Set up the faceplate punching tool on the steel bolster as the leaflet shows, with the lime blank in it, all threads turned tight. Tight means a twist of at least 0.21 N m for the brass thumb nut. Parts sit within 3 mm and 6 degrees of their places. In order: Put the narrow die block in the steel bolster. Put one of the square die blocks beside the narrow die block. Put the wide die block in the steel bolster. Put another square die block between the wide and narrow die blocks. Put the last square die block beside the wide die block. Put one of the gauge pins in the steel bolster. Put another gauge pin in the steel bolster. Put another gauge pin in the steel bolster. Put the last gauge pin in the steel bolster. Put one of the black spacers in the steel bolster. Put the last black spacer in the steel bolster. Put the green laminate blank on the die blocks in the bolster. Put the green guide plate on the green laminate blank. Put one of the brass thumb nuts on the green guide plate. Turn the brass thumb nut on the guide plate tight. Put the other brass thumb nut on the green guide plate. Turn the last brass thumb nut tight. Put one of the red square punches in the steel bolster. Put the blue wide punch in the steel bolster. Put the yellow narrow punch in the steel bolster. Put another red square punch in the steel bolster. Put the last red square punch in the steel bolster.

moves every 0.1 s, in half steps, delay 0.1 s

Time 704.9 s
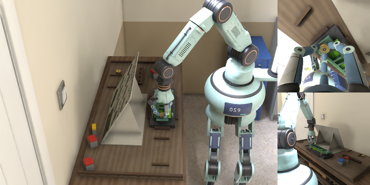C534 R518768604500600500478500598022t500481646i522509646m489509646e577650635

R497498500499524501500i470488482
R496498499500524500500i470489483m521483483
R496498499500524500500
R496498499500524500500
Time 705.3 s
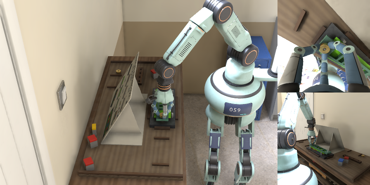C534 R518768604500600500495500600021t500482646i522509646m489509645e577650635

R497498500500524500500i469490483m521482483
R497498500500526500500
R497498500500526500500i468491482m520481483
R497498500500524500500
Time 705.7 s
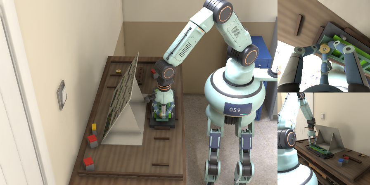C534 R519768604500600500510500600021t500482646i522508646m490509645e578650635

R496498502500524500500
R496498502500526500500t501521489i467492482m519480484
R496498502500526500500
R496498502500526500500t501521489i466494482
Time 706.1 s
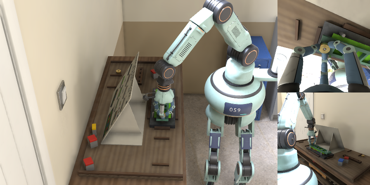C534 R519768603500600500528500596021t500482646i523508646m490509645e577650635

R496498502500526500500
R496498502499526501500t501521488i465495481m518479483
R496498502499526501500
R497498503500526500500
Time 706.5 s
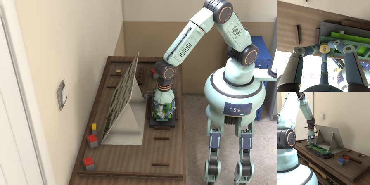C534 R518768603500600500544500590022t500482646i523508646m490509645e578650635

Rt501521489i464496481m518478483
R496498504500508500500
Rt501521489i463497481m517478484
Rt501521489
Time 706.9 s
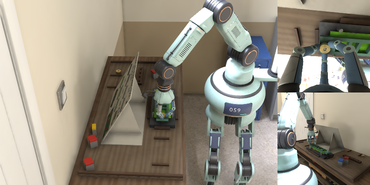C534 R518768603500600500550500586022t500482646i524508646m490509645e578650635

Rt501516492i470495486m516486488
Rt500506498i490498497m505494497
Rt500499500i501500500m499500500
Rt500497500i502502500m497501500
R497500503t500496499i504503500m496502500
Rt500493499i505507500m489505500
